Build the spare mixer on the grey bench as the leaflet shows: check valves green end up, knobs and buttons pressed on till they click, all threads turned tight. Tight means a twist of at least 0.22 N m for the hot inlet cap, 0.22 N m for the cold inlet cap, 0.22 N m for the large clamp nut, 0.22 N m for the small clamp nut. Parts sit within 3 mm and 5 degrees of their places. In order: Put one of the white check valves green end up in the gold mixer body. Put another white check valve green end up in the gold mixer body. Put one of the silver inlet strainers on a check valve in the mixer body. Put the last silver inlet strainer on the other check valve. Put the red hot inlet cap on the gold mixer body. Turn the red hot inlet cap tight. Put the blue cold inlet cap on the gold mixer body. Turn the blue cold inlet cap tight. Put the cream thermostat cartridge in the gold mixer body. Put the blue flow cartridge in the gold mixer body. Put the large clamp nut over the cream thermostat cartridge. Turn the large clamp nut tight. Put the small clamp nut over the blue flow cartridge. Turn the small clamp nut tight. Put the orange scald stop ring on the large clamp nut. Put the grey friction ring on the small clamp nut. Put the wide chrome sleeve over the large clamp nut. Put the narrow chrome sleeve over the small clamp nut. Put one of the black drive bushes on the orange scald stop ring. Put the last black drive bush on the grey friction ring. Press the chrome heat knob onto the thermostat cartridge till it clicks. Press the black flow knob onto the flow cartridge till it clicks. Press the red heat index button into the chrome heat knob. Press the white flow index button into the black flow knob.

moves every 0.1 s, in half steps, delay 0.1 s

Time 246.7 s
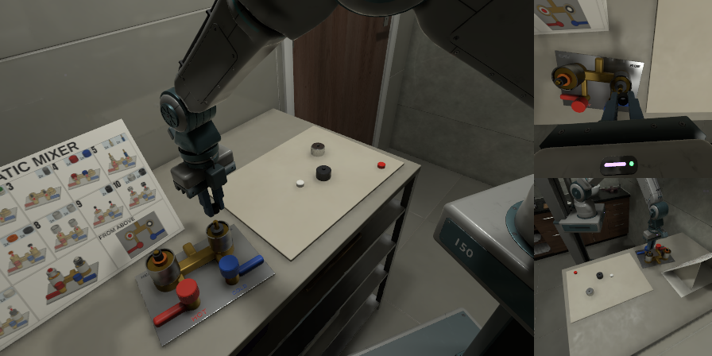C538 R463609366500600500569500573017e522498326

hold
hold
hold
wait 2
R501510502
R502520504e492514497
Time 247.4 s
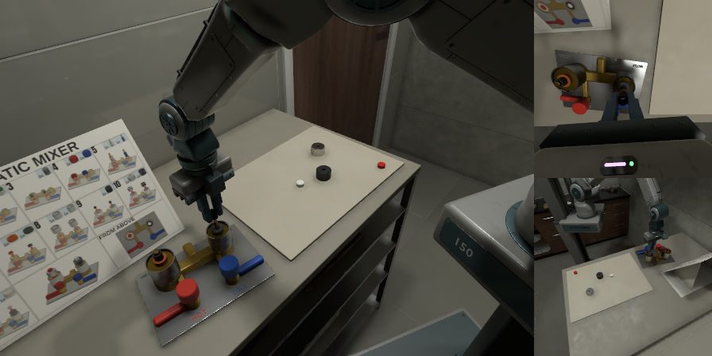C538 R462611366500600500569500573017e521500326

R500522504
R498518501
R500520500
R500528500
R500526500
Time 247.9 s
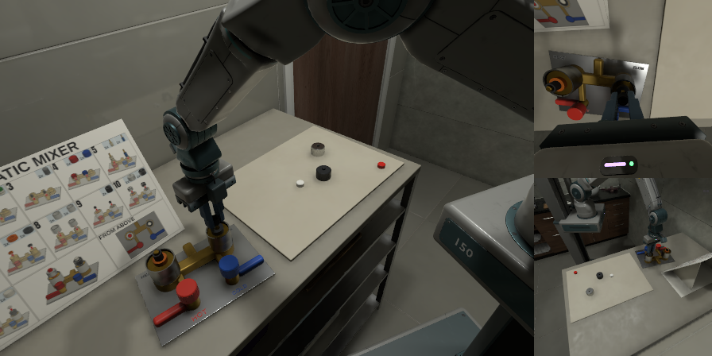C538 R462617366500600500569500573017e519503326

R500518500
hold
hold
hold
hold
R500502500500500500513
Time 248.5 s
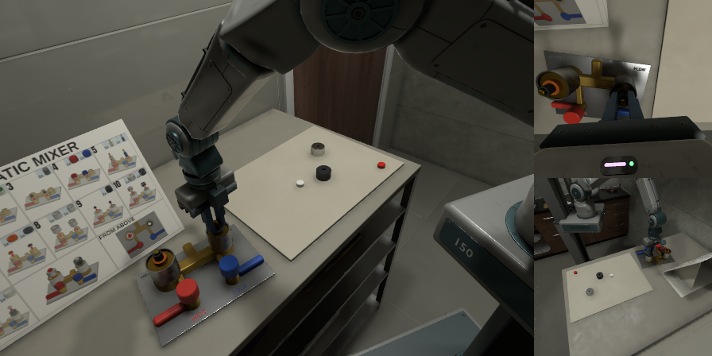C538 R462620366500600500569500573017e518505326

hold
hold
hold
R500492500
R500476500
R505460506500500500504
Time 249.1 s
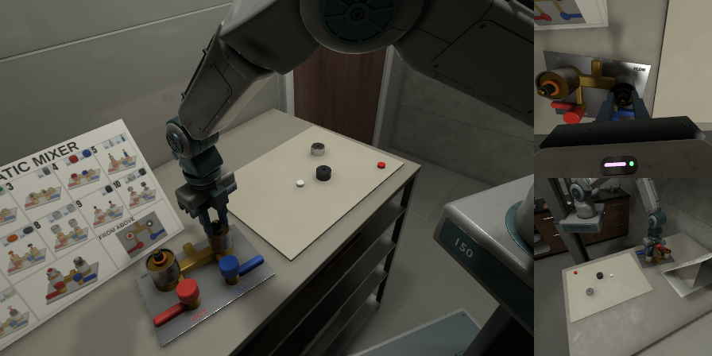C538 R462620366500600500569500573030e518505326

R516452519
R531458543500502500511
R551474569
R564492587500500500506
R568504592
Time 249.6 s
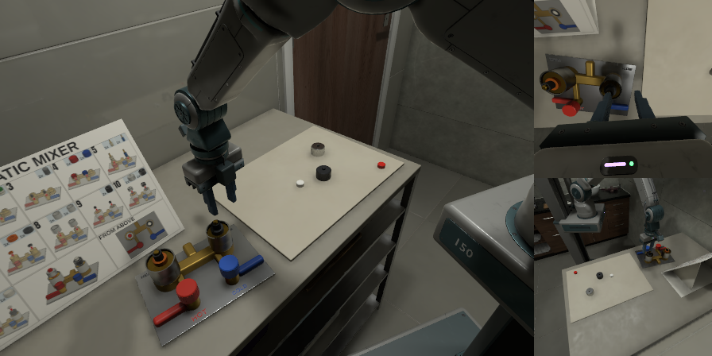C538 R468610374500600500569500572041e523497330

R566508593500500500506
R567512594
R569512593502502499503
R569512593
R568512592e513508560
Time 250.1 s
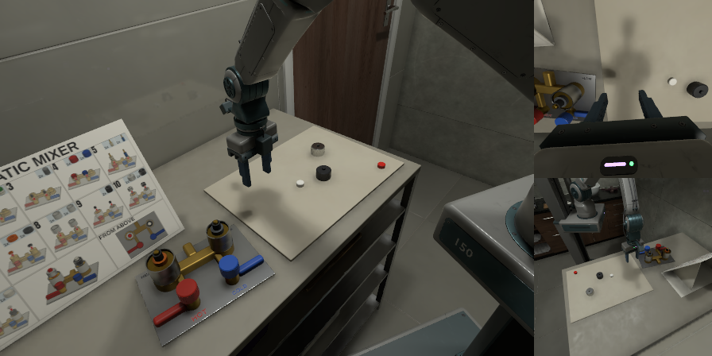C538 R486612399500600500569500572056e527495346

R569512593e514512562
R567512594500502500500
R569512593
R568510592
R568512592
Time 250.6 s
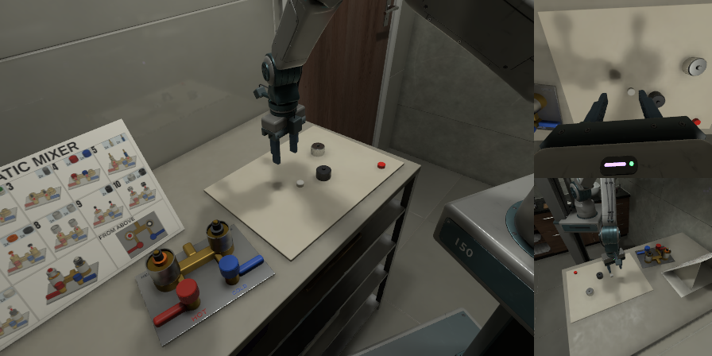C538 R504616423500600500570500571056e532498363

R566512593
R565514591
R559516583500502500500
R555518574
R544524561
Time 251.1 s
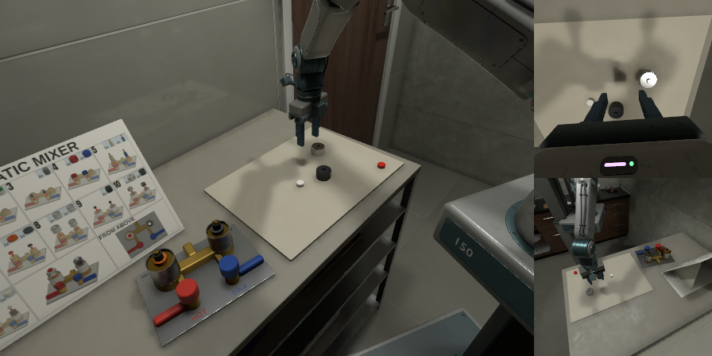C538 R521619446500600499571501571056e539505380

R532532544
R517532525
R507522510
R501510502
R500504500
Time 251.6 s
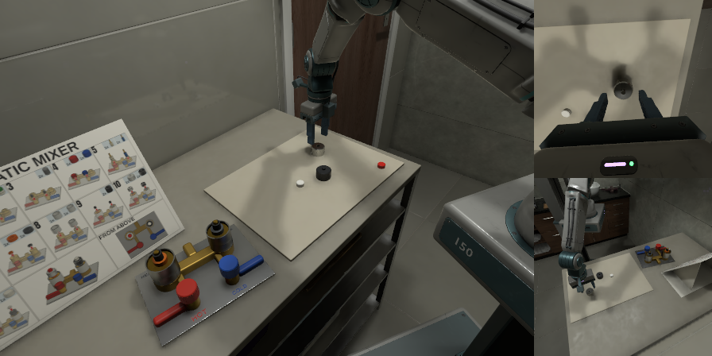C538 R529626457500600499571501571056e543512389

hold
hold
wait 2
R500514500
R500530500
R500546500
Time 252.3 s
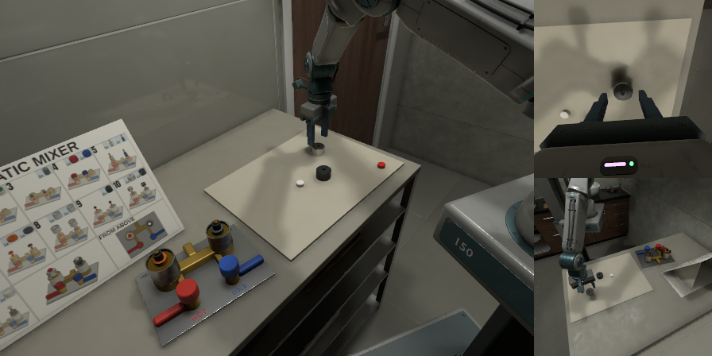C538 R529628457500600500571500571056e543513390

R500550500
R501538497
R499520498
hold
hold
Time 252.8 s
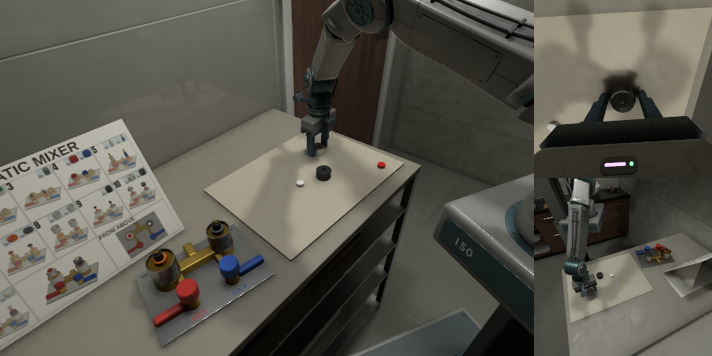C538 R529637456500600500571500571056e542519392

R500500500502500499460
R500500500502500499460
R500500500500500500460
hold
hold
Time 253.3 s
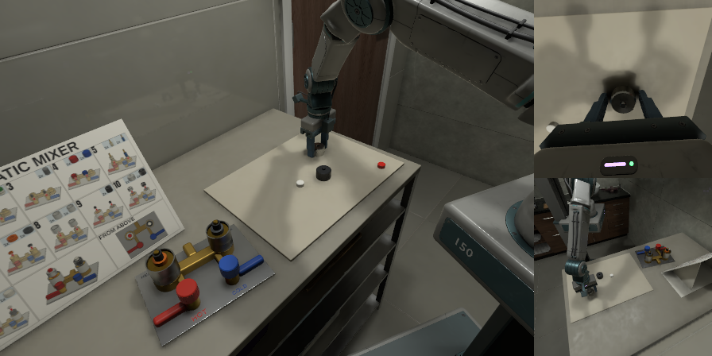C538 R529638457500600500571500571056e542519392

hold
R500500500500500500460
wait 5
R498484496
R493468490e491478482
R474452468
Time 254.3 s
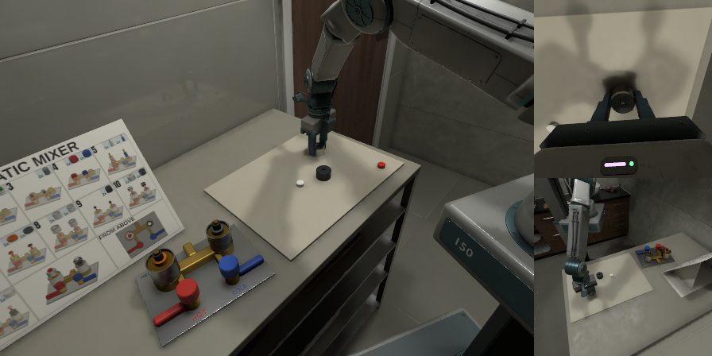C538 R529637456500600500571500571041e542519392

R454448445
R436454426500498500500
R429466416
R427474411499496498500
R427478411
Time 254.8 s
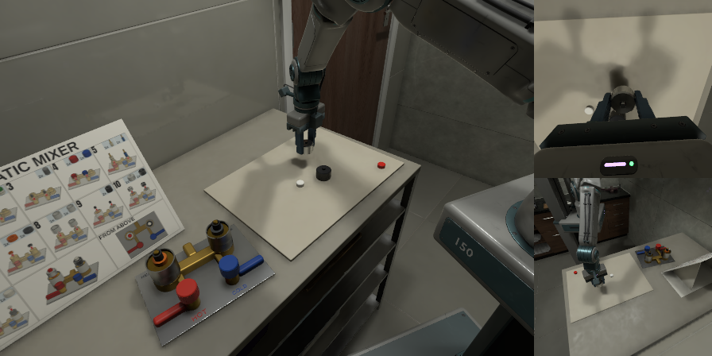C538 R516626442500600500570500571041e536508379

R425478412500496500500
R426480414
R425478412498498501500
R427478411498498501500
R425478412500496500500e475492430
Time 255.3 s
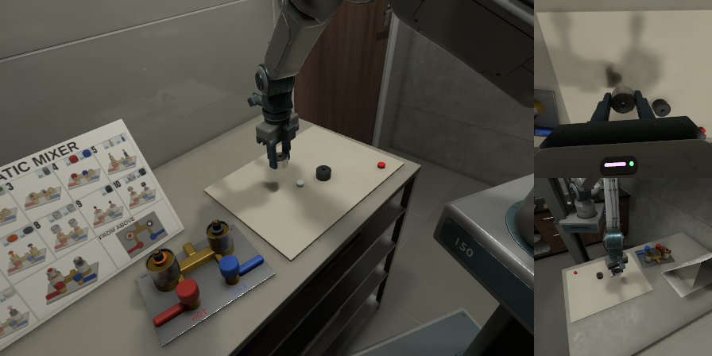C538 R496620419500600500568500573041e528502361

R426478414500496500500e475496430
R425480412
R426478414498498501500
R427478413498496501500
R425478412500496500500
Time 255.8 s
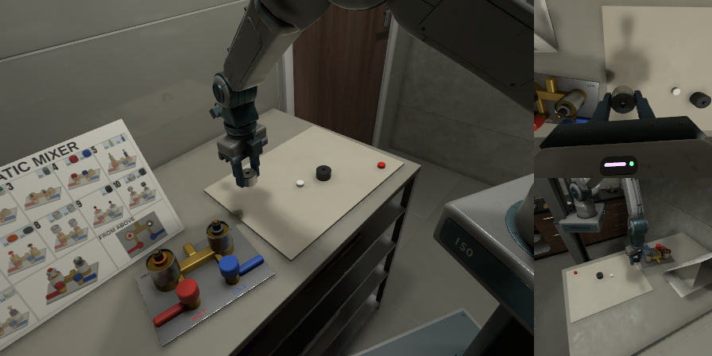C538 R477614396500600500567500575041e523500344

R425480412500496500500
R425480412
R427478413500498500500
R427478413500496500500
R427480413
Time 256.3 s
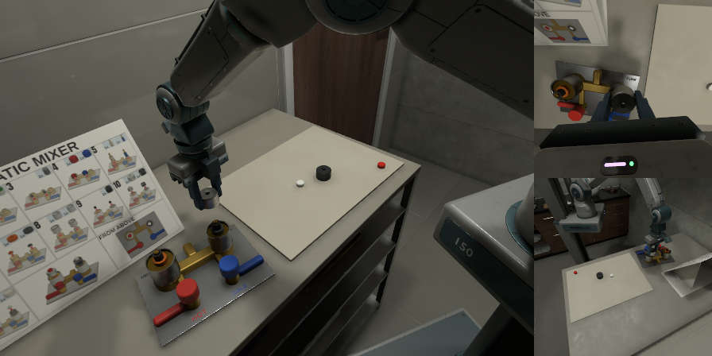C538 R457609373500600500564500577041e519503330

R427482417498498501500
R435490424498498501500
R441500433
R456516450500498500500
R471526467
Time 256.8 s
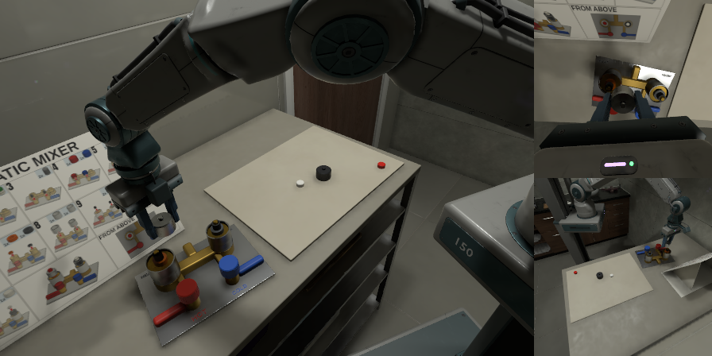C538 R439606352500600500563500578041e514511322

R486526485
R496516495
hold
hold
R500500500
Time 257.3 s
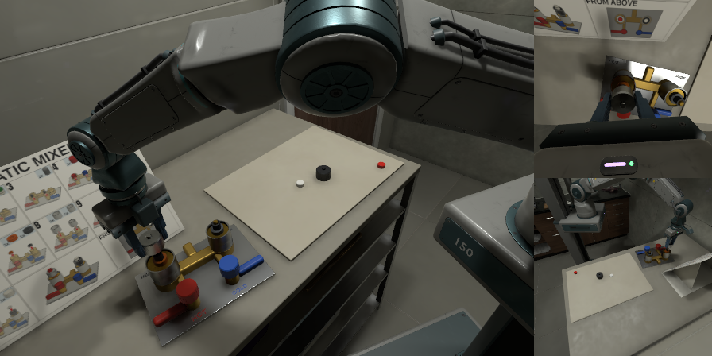C538 R435611348500600500562500578041e512517321

hold
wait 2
R500510500
R500520500
R500524500
R500518500
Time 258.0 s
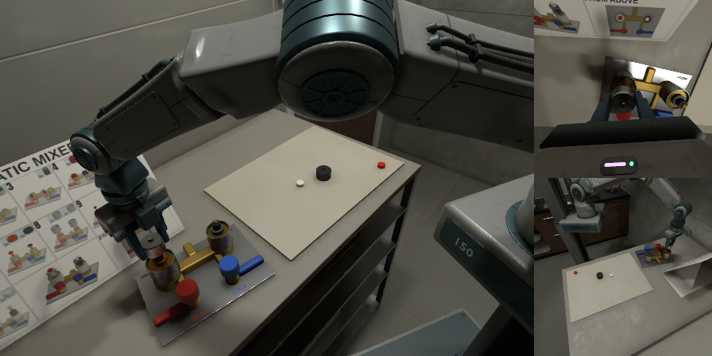C538 R435613348500600500562500578041e512518321

R500518500e497514495
R500518500
R500518500
R501514502
R501510502
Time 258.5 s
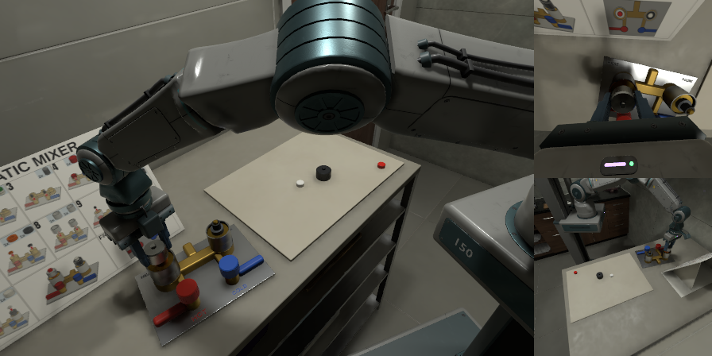C538 R435618348500600500562500578041e511522320

R500504500
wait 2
R500508500
R500514500
R500522500
R500526500
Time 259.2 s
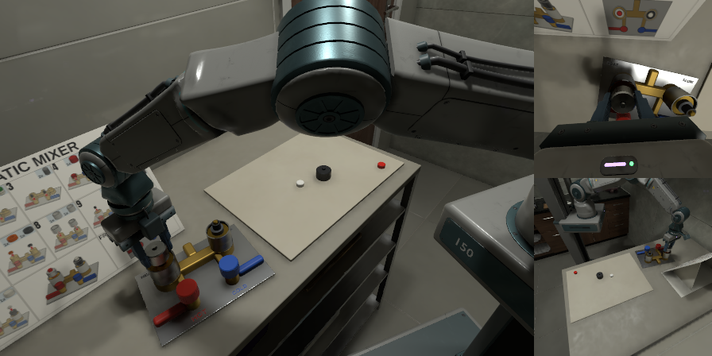C538 R435619348500600500562500578041e510523320

R500528500
R500526500
hold
hold
R500516500
R500508500
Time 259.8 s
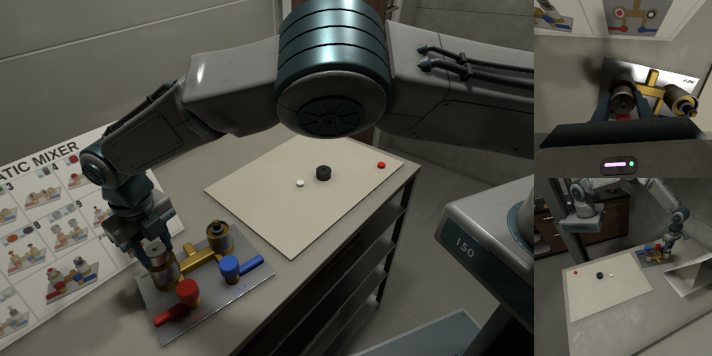C538 R435619348500600500562500578041e510523320

R500500500
R500494500
R500492500
hold
hold
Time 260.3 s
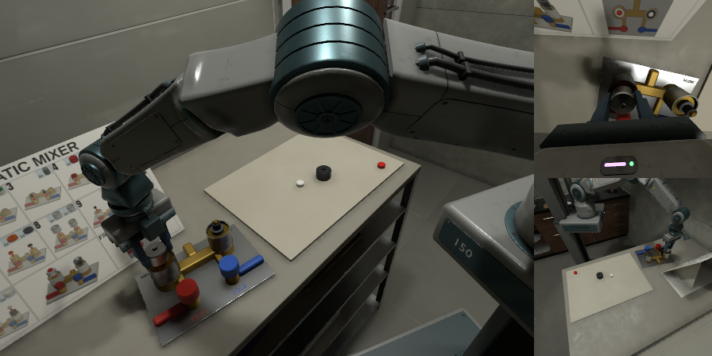C538 R435619348500600500562500578041e510522320

R500492500500500500513
hold
hold
hold
R500496500
R502478499
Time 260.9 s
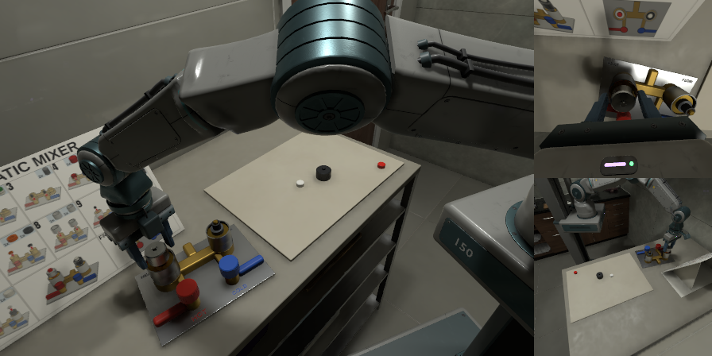C538 R435618348500600500562500578054e511522320

R506460504
R513448509
R533454527
R556468549
R577488565
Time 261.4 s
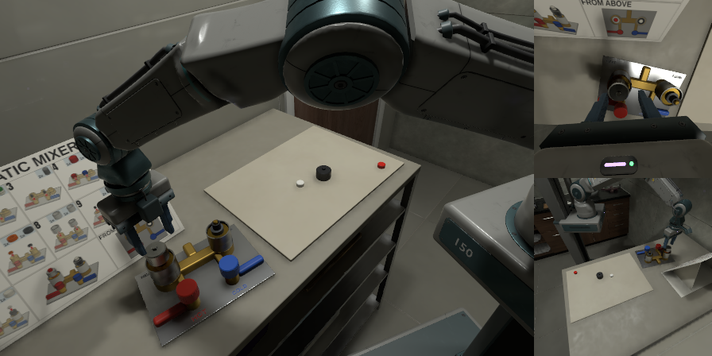C538 R438609350500600500562500578054e514514320

R585502572
R588510573500500500503e524456526
R588512573
R588514573
R588514573
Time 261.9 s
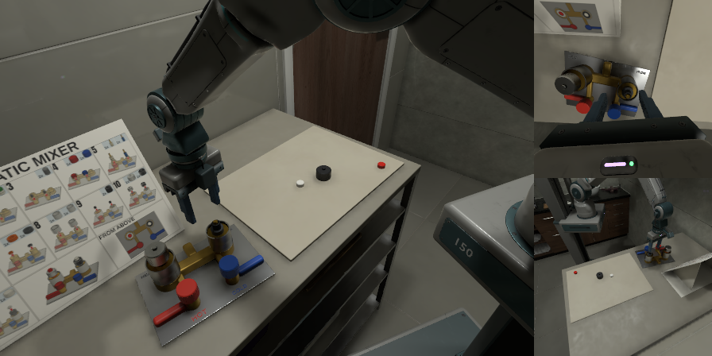C538 R460609369499600500562500578057e521500327

R587514576
R589514575
R588514573
R588514573
R586514574
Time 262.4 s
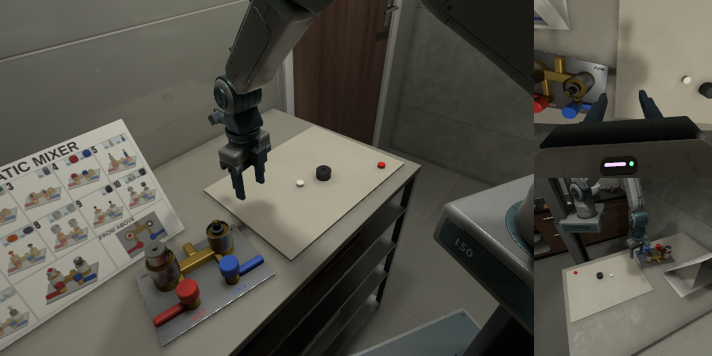C538 R483613388499600500562501578057e527493340

R587514576e520494552
R588512573e523496553
R588514573
R586514574
R585516572
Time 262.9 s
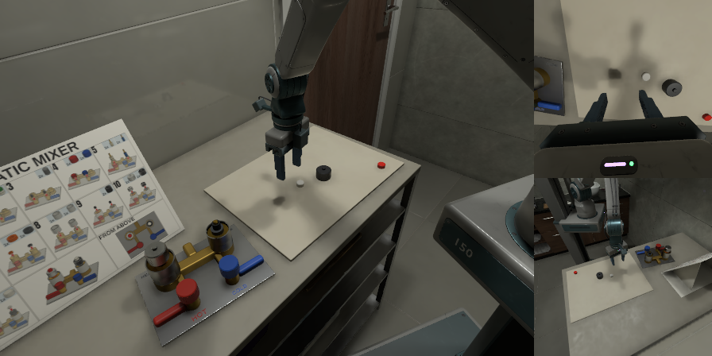C538 R506616407500600500562501578057e534491355

R577518565502500499500
R570520560
R556526549
R540532534
R525532519
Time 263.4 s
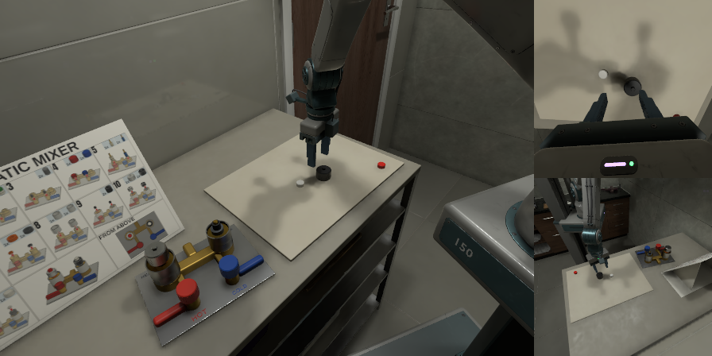C538 R526621424500600500562500578057e541493370

R511522508
R501512502
hold
hold
hold
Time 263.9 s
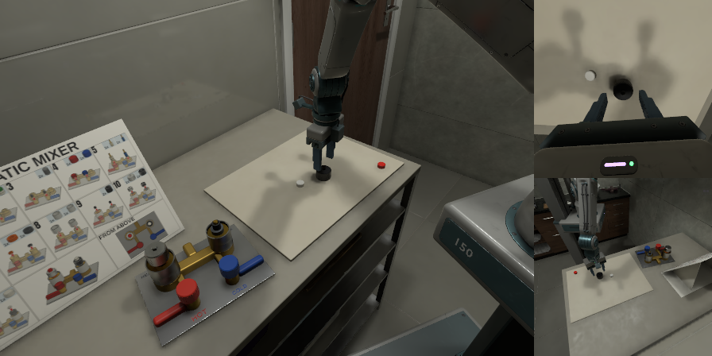C538 R529627426500600500562500578057e541497375

hold
hold
R500514500
R501530502
R501546502
R502550499
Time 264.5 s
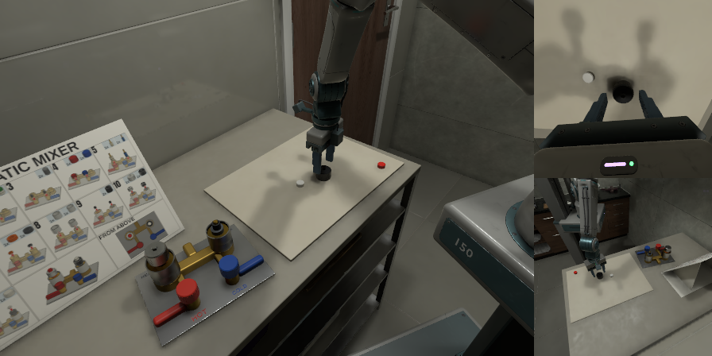C538 R529631426500600500562500578057e541499376

R500538500
R500520500
hold
hold
R500500500
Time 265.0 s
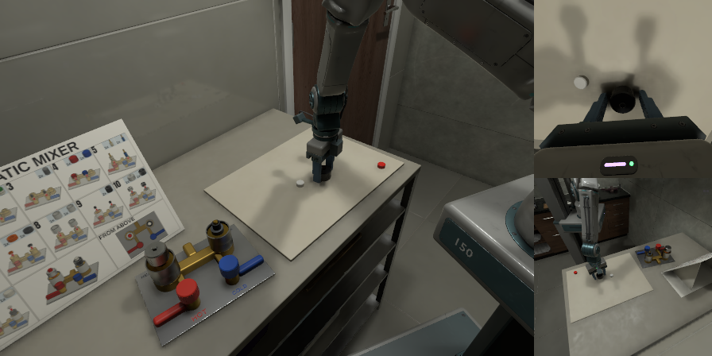C538 R529637426500600500562500578057e539504380

R500500500500500500460
R500500500500500500460
R500500500500500500460
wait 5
R499486498
R492468493
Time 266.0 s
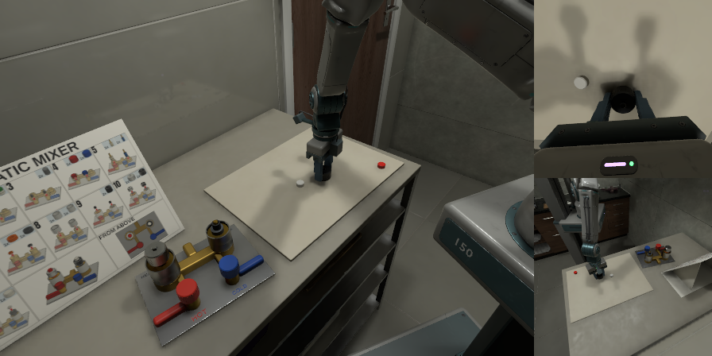C538 R529637426500600500562500578041e539504380

R475452474
R453446456
R436450440
R425456431
R421464427e467482421
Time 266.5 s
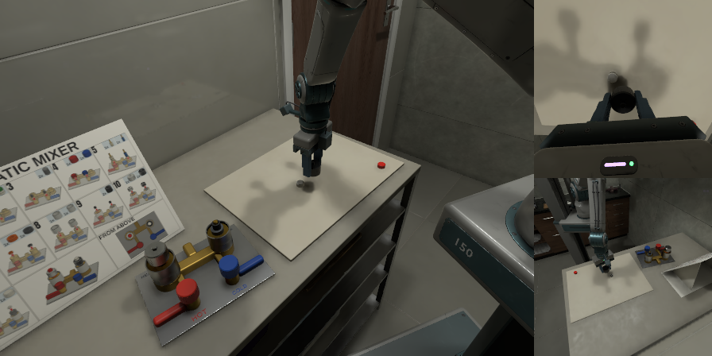C538 R518625417500600500562500578041e537496369

R420468425
R420470425
R420470425
R418470426
R417470424
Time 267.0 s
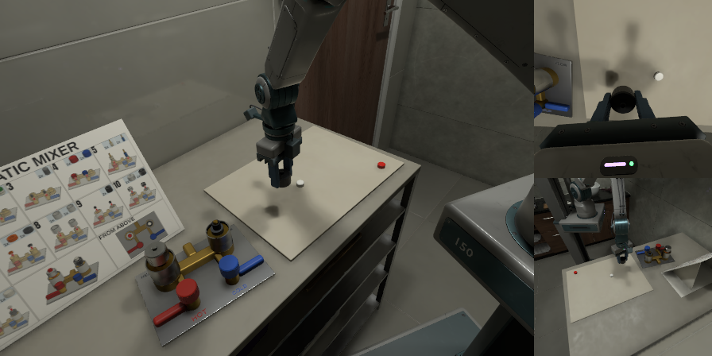C538 R497617397500600501562500578041e530492349

R418470426
R421470427
R421472427498500501500
R424474430
R430480436
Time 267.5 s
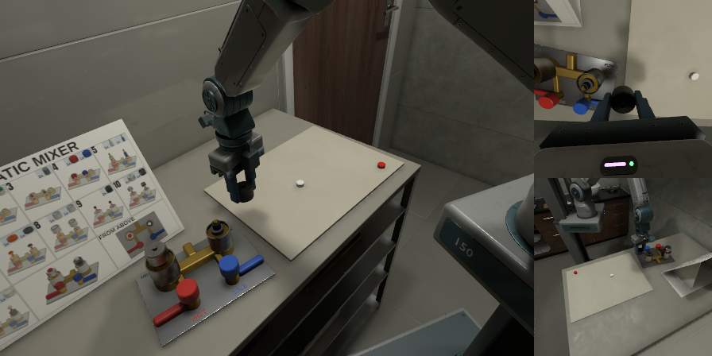C538 R476609378500600500562500578041e526493333

R437488442
R452504454
R468518469e482528480
R484520485
R494514496
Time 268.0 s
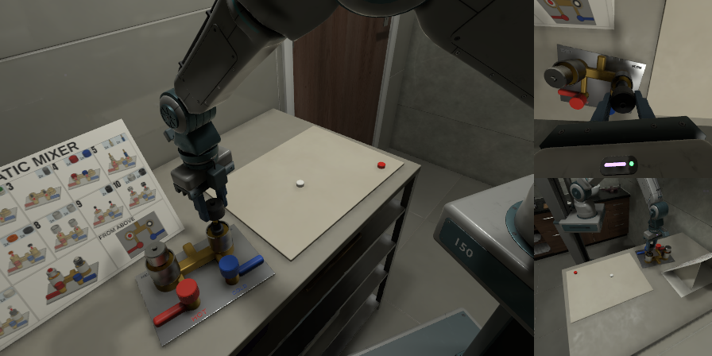C538 R463609366500600500562500578041e522498325

R498506501
hold
hold
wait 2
R501510502
R501520502
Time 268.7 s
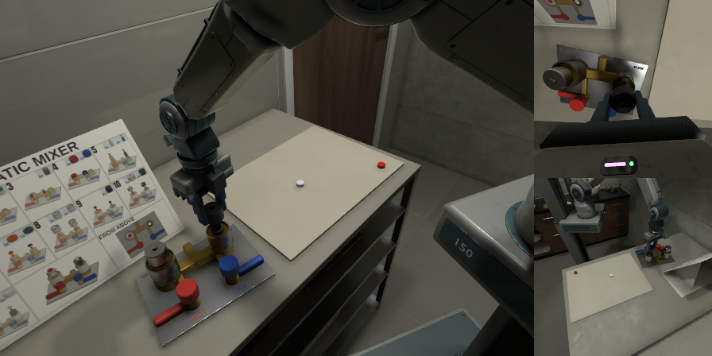C538 R462611366500600500562500578041e521500325

R498522501
R498518501
R500516500
R500518500
R500518500
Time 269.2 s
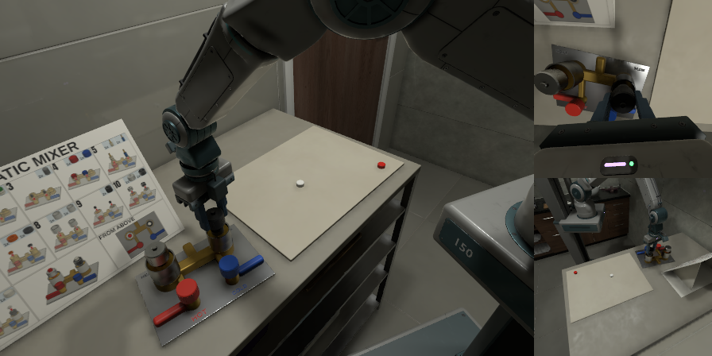C538 R462616366500600500562500578041e519502326

R500514500
R500508500
hold
hold
R500508500
R500516500
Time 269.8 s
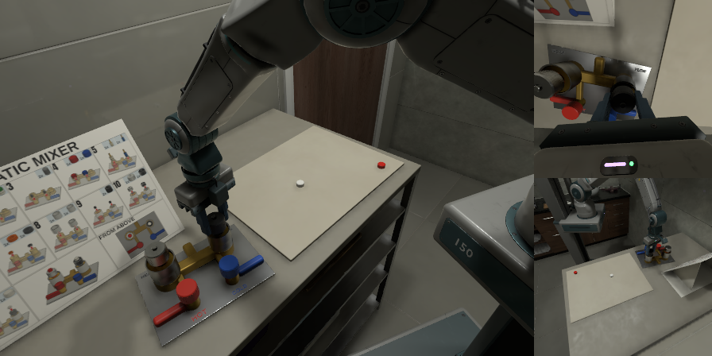C538 R462619366500600500562500578041e518504326

R500522500
R500526500
R500526500
hold
hold
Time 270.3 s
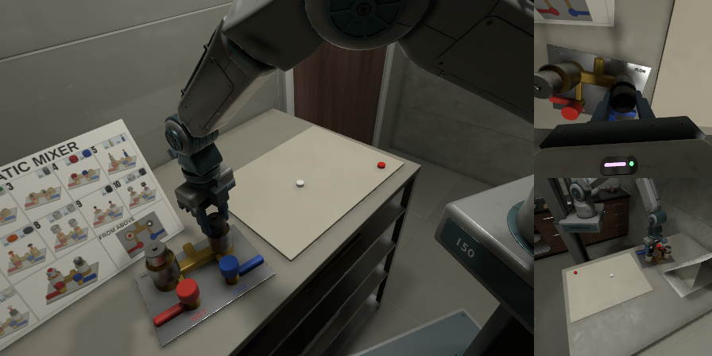C538 R462619366500600501562500578041e518505326

R500518500
R500512500
R500502500
R500496500
R500494500
hold
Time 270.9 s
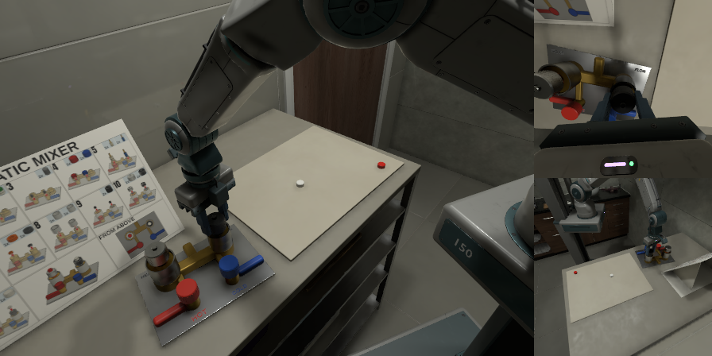C538 R462619366500600501562500578041e518504326

hold
R500494500500500500513
hold
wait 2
R500494500
R502480499
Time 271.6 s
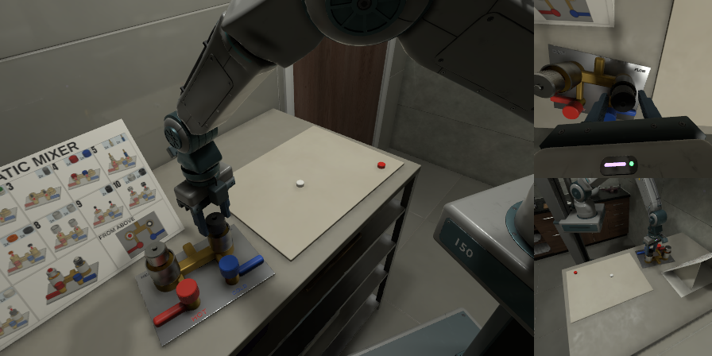C538 R462618366500600501562500578054e519504326

R505462502
R514452507499500498497
R534456519499502498500
R562472537500504500497
R582490552500504500493
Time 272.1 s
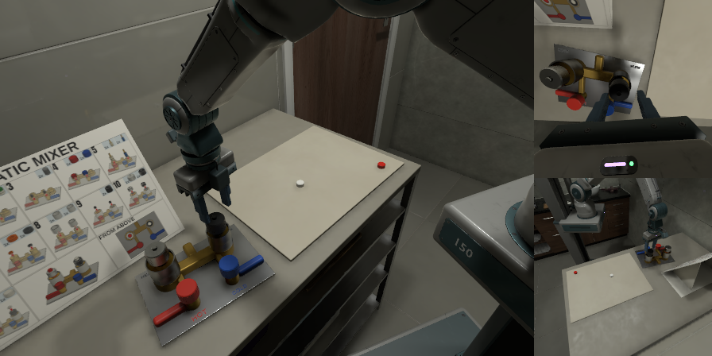C538 R465609368500600500563500578051e523497326

R592504558500504500500
R595514559500506500495
R595518559500506500500e521478539
R595518559500506500497
R595518559499506498500
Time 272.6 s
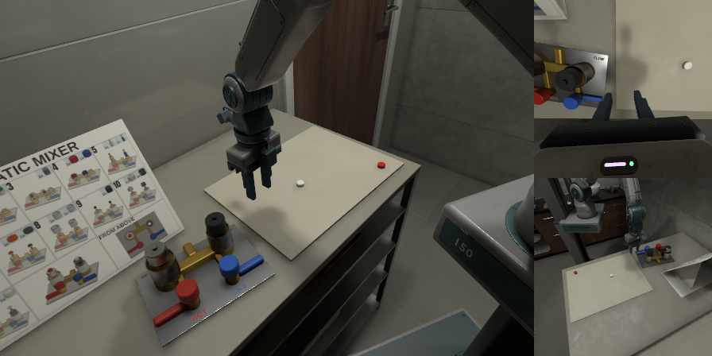C538 R489610382499600500566500575039e530488335

R596518558499506498500
R595516559502504499500
R595518559502504499500
R595518559500506500500
R595518559500506500500
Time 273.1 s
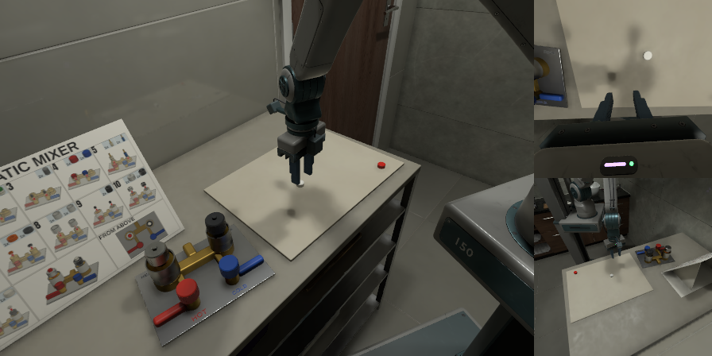C538 R514614398500600500569500572036e537485349

R595516559500506500500
R595516559500506500500
R595518559500506500500
R595518559500506500500e535510561
R596518558502506499500e536514558
